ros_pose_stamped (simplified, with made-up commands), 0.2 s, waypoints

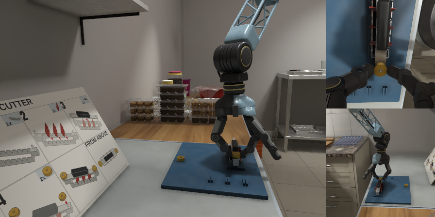R 682 -92 70, -6 2 -100, -91 40 7, 21, tips 0 -24 175, 30 108 170, 0 21 177, -30 106 171. Camera 1005 537 334, -16 -97 -19, -99 17 -2
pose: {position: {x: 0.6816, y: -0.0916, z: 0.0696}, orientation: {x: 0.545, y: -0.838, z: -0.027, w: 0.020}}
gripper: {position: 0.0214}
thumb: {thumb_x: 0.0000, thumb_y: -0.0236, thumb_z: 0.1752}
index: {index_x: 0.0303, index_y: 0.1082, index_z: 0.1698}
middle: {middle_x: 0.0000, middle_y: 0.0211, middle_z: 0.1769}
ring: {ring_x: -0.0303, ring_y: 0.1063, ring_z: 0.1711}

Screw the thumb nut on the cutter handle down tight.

pose: {position: {x: 0.6818, y: -0.0916, z: 0.0702}, orientation: {x: 0.357, y: -0.934, z: -0.031, w: 0.013}}
gripper: {position: 0.0068}
thumb: {thumb_x: 0.0000, thumb_y: -0.0172, thumb_z: 0.1733}
index: {index_x: 0.0303, index_y: 0.1038, index_z: 0.1723}
middle: {middle_x: 0.0000, middle_y: 0.0129, middle_z: 0.1741}
ring: {ring_x: -0.0303, ring_y: 0.1039, ring_z: 0.1723}
